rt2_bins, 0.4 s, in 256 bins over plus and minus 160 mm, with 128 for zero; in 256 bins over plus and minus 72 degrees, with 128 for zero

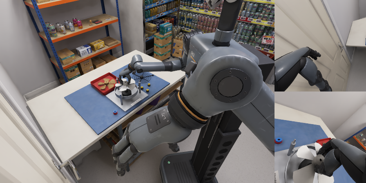R 464 -442 159, 0 1 -100, 94 -35 0, 32, tips 15 21 123, 26 69 124, 6 70 125, -14 43 57. L 429 416 615, 0 0 -100, -100 0 0, 96, tips 17 13 122, 29 -106 123, 6 -107 125, -18 -107 121. Base. Camera 459 601 946, -6 -76 -65, -99 12 -5

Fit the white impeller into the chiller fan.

0 128 128 124 128 128 128 210 128 128 128 128 128 128 128 128 128 128 128 128 128 128 128 128 128 128 0 128 128 128 128 128 128 128 128 128 128 128 128 128 128 128
